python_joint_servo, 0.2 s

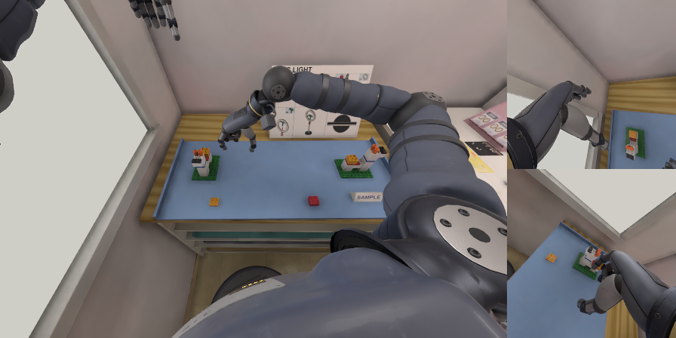R joints 81 56 -77 116 90 -61 -3, 478 -133 1042, 0 0 -100, 47 88 0, 48, tips 15 4 123, 15 89 124, 6 44 74, -10 40 66, -21 39 60. L joints 116 -8 -76 40 67 -96 54, 649 -45 1311, 0 0 -100, -98 -18 0, 96, tips 15 12 123, 21 -106 124, 4 -106 125, -13 -107 122, -28 -104 102. Torso joints 723. Head -24 53. Camera 118 -30 1426, 55 -24 -80, -40 -92 0
right.servo_j([1.414, 0.975, -1.337, 2.031, 1.563, -1.057, -0.045])
right.gripper.move(0.048)
right.move_thumb(0.015, 0.004, 0.123)
right.move_index(0.015, 0.089, 0.124)
right.move_middle(0.006, 0.044, 0.074)
right.move_ring(-0.010, 0.040, 0.066)
right.move_little(-0.021, 0.039, 0.060)
left.servo_j([2.019, -0.135, -1.327, 0.697, 1.168, -1.671, 0.943])
left.gripper.move(0.096)
left.move_thumb(0.015, 0.012, 0.123)
left.move_index(0.021, -0.106, 0.124)
left.move_middle(0.004, -0.106, 0.125)
left.move_ring(-0.013, -0.107, 0.122)
left.move_little(-0.028, -0.104, 0.102)
torso.move(0.723)
head.move(-0.411, 0.928)

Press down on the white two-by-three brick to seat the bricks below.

finish()
